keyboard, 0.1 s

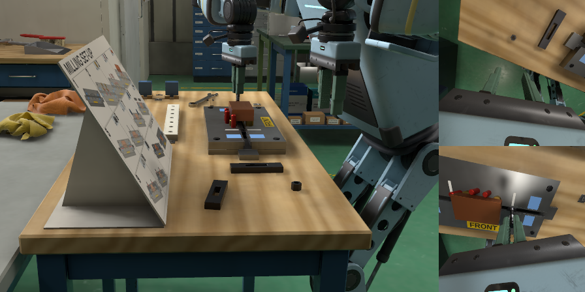R 55 270 1398, 0 100 1, -45 -1 89, 8. L 212 213 955, 0 100 0, -24 0 97, 44. Base. Camera 375, 1 30 95, 100 -2 0

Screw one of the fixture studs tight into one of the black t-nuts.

R> e4 x3
